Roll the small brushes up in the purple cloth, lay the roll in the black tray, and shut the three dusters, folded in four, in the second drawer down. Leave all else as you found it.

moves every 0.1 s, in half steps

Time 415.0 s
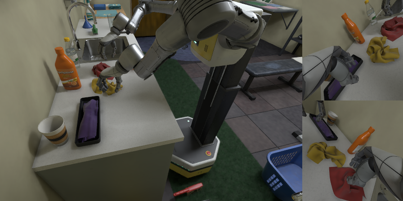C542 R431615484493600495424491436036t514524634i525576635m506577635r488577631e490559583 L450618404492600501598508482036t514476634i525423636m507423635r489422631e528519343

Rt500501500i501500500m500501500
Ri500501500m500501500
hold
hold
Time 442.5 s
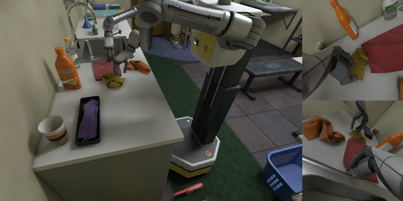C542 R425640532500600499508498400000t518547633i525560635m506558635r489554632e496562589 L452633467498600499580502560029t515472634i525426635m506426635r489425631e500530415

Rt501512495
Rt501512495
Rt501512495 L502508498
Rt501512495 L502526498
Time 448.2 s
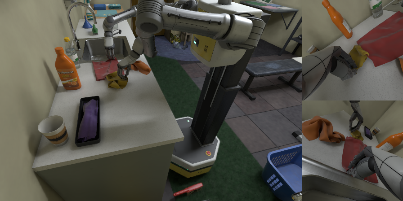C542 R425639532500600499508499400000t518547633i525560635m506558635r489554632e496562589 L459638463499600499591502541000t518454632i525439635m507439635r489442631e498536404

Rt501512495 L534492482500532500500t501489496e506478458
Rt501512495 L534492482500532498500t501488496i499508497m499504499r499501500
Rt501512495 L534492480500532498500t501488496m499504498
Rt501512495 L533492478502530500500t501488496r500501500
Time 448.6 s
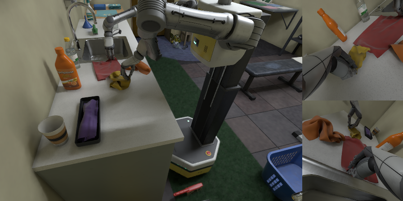C542 R425640533500600498508498400000t518547633i525560635m506558635r489554632e496562589 L465636460499600499598501518000t518453633i525439635m506440635r488443631e500532395

Rt501512495 L533494478502530500500t501488495i499509497m500504498r500501500
Rt501512495 L527496477500532498500t501488495
Rt501512495 L523496474500532498500t501488495e515484456
Rt501512495 L518498471500530500500t501488495e515484452
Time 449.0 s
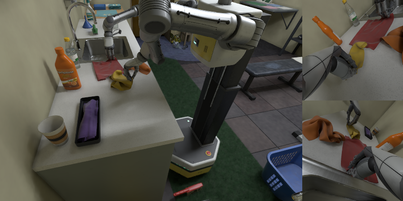C542 R425640532500600499508498400000t518547633i525560635m506558635r489554632e496562589 L471635455499600500600501495000t518453633i525439635m506440635r488444631e502530385

Rt501512495 L514500468500530500500t501488495e517490446
Rt501512495 L511502465502532498500t501488495e519494443
Rt501512495 L511502465502532498500t501488495
Rt501512495 L511502465502532500500t501488495
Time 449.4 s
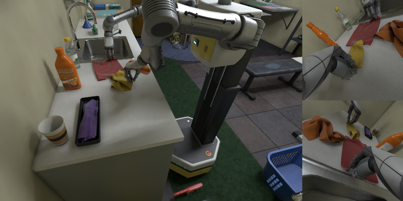C542 R425640532500600499508499400000t518547633i525560635m506558635r489554632e496562589 L473635449499600501596501473000t518453633i525439635m506440635r488444631e506529373

Rt501512495 L511502465500530500500t501488495
Rt501512495 L510502467500530500500t501488495
Rt501512495 L510502467500530498500t501488495
Rt501512495 L511502465500532498500t501489495
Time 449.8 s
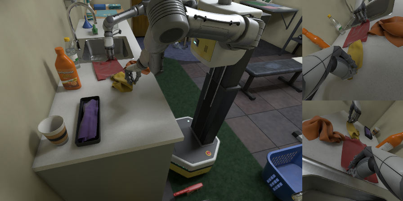C542 R425640532500600499508498400000t518547633i525560635m506558635r489554632e496562589 L475635442499600500588501452000t518453633i525439635m506440635r488444631e510529362

Rt501512495 L511500465502530500500t501489495
Rt501512495 L508500471502526500500t501488496
Rt501512495 L507502477500518500500t501488496i498509497
Rt501512495 L504502489500510498500t501488496
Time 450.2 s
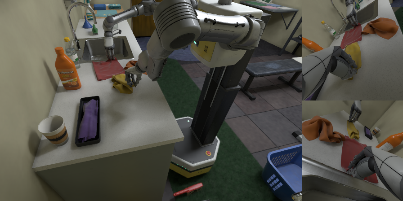C542 R425639532500600499508499400000t518547633i525560635m506558635r489554632e496562589 L476635436499600501577502436000t518453633i525439635m506440635r488444631e515529354

Rt501512495 Lt501488495i498510496m500504498r500501500
Rt501512495 Lt501488495
Rt501512495 Lt501488495
Rt501512495 Lt501488495
Rt501512495 Lt501488495
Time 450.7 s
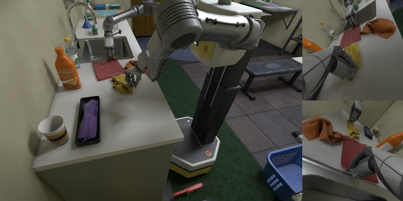C542 R425640532500600499508499400000t518547633i525560635m506558635r489554632e496562589 L476635436500600501576501435000t518453633i525438635m506440635r488445631e515529354

Rt501512495 Lt501488495
R503500496t501512495 L499502494500502502500t501488495
R504500491t501512495 L492502486t501488495
R503500482t501512495 L483502474500504500500t501488495e507490493
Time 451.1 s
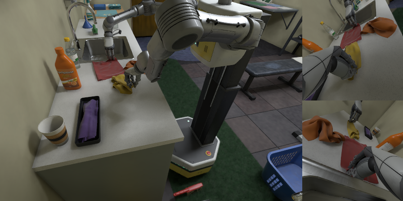C542 R425640531500600499508498400000t518547633i525560635m506558635r489554632e495562588 L475635434499600501575501434000t518453633i525439635m506440635r488445631e516530353

R505500476t501512495 L472504464500508500500t501488495e511492488
R505500474t501512495 L467504459500510500500t501488495e514494482
R505500473500500502500t501512495 L466504457500510500500t501488495e511500486
R505500473t501512495 L466504457502510500500t501488495e511502484
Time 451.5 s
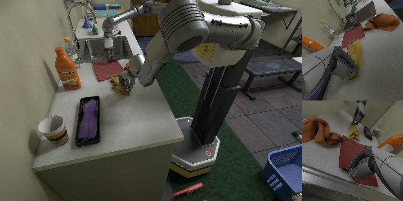C542 R425639526500600498508498400000t518547633i525560635m506558635r489554632e495562587 L467635426499600501571501429000t518453633i525439635m506440635r488445631e518529350

R505500473t501512495 L468504457502508502500t501488495
R505500473t501512495 L468506457500508502500t501488495
R506500471t501512495 L466504457500510500500t501488495
R505502474t501512495 L469504461500508500500t501488495
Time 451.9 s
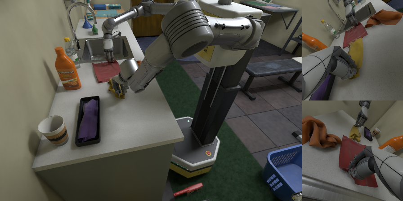C542 R426640520500600498508498400000t518547633i525560635m506558635r489554632e493563586 L460636417499600502566502424000t518453633i525439635m506440635r488445631e520531347

R504500480t501512495 L477502469500506502500t501488495
R502500488t501512495 L487502481t501488495
Rt501512495 L496502491t501488495
Rt501512495 Lt501488495
Rt501512495 L502502498500500500500t501488495
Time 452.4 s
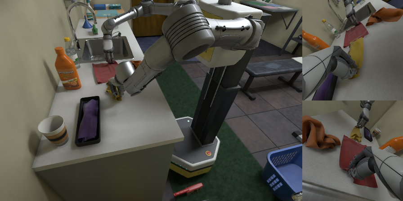C542 R426640519500600498508498400000t518547633i525560635m506558635r489554632e493563585 L457636414498600501564502423000t518453633i525439635m506440635r488445631e521533345

Rt501512495 Lt501488495
Rt501512495 L502500498t501488495
Rt501512495 L503500496t501488495
Rt501512495 L503500493t501488495
Rt501512495 L506502489t501488495
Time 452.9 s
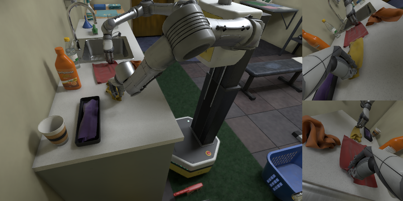C542 R426640519500600498508498400000t518547633i525560635m506558635r489554632e493563585 L457636413498600501564502423000t518453633i525439635m506440635r488445631e521532345

Rt501512495 L507502483t501488495
Rt501512495 L508502479t501488495
Rt501512495 L508500477t501488495
Rt501512495 L508500479t501488495
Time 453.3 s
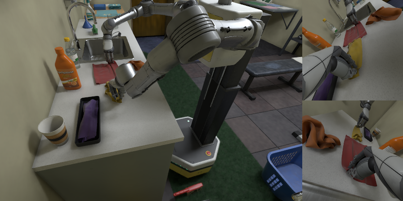C542 R426640518500600498508498400000t518547633i525560635m506558635r489554632e493563585 L458636409498600501564502423000t518453633i525439635m506440635r488445631e523533343

Rt501512495 L508502479t501488495
Rt501512495 L508502481t501488495
Rt501512495 L507502485500500498500t501488496
Rt501512495 L504500491t501488496
